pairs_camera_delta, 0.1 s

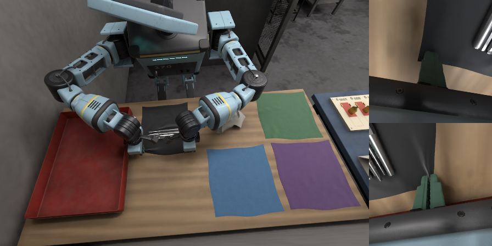R -192 122 788, 4 51 86, 7 85 -51, 3. L 19 109 785, 3 51 86, -9 -85 51, 0. Base. Camera 1597, -4 -51 -86

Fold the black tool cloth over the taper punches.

R: position x=+0 y=+1 z=+2 rotation rx=+0.1 ry=+0.0 rz=+0.0 grip=+2 | L: position x=+0 y=+0 z=+0 grip=+4 | base forward=+0 left=+0 turn_left=+0.0
